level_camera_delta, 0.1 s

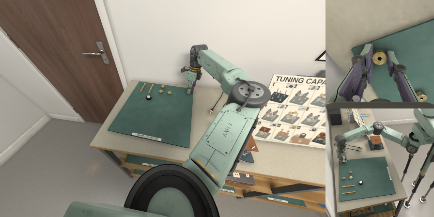R 187 467 599, 0 100 0, -55 0 -83, 24. Base. Camera 496, 0 74 67, 100 0 0

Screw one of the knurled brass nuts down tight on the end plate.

R500489500500500500493 B500500500
